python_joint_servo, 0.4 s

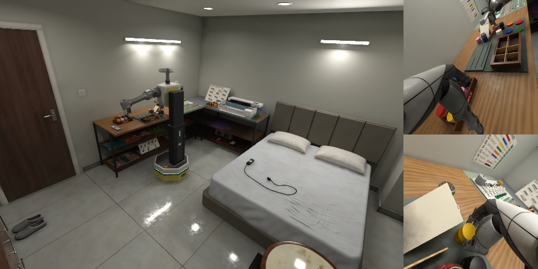R joints 18 25 -31 94 -7 -99 91, 600 -327 65, 0 0 -100, 49 -87 0, 36, tips 14 25 134, 26 76 135, 7 76 135, -11 43 69. L joints 7 77 -28 126 69 -44 -3, 490 361 182, 0 0 -100, -69 72 0, 104, tips 9 10 133, 25 -112 135, 6 -113 135, -11 -113 131. Torso joints 860. Base. Camera -1954 1803 1179, 55 -72 -43, -78 -63 5
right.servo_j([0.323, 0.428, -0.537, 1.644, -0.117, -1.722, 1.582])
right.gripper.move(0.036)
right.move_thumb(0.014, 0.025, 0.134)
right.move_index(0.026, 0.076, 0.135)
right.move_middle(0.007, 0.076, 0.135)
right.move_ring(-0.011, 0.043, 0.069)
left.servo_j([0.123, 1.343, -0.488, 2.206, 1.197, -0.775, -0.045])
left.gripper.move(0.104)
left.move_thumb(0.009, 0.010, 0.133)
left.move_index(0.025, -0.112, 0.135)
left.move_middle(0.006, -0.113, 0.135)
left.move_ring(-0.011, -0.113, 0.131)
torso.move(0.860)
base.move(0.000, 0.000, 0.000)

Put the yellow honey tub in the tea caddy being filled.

right.servo_j([0.342, 0.435, -0.507, 1.721, -0.107, -1.808, 1.541])
right.gripper.move(0.021)
right.move_thumb(0.018, 0.064, 0.120)
right.move_index(0.023, 0.055, 0.129)
right.move_middle(0.006, 0.057, 0.128)
right.move_ring(-0.011, 0.044, 0.064)
left.move_middle(0.007, -0.113, 0.135)
